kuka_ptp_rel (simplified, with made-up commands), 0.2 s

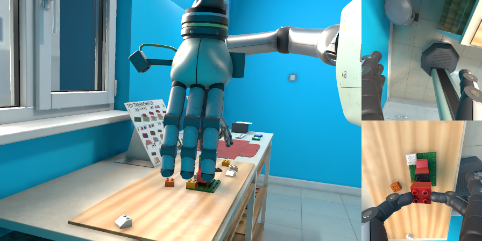R joints 118 68 -126 109 -77 6 -46, 464 -415 172, 1 1 -100, -99 11 -1, 25, tips 0 -22 130, 23 79 145, 0 21 130, -23 77 145. L joints 138 58 -125 133 -80 22 -111, 394 289 280, 0 0 -100, 0 -100 0, 126, tips 0 76 145, 23 -74 147, 0 -74 147, -23 -74 147. Torso joints 745. Base. Camera 332 716 373, 20 -97 -12, -98 -20 5

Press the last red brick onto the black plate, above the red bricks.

R: PTP_REL {A1 -0.72, A2 0.67, A3 -0.01, A4 0.16, A5 0.17, A6 -0.69, A7 -0.69}
R: GRIP(10.2)
L: PTP_REL {A1 -0.21, A2 0.03, A3 -0.09, A4 0.13, A5 0.17, A6 -0.30, A7 0.12}
SET_torso({t1 2.0})
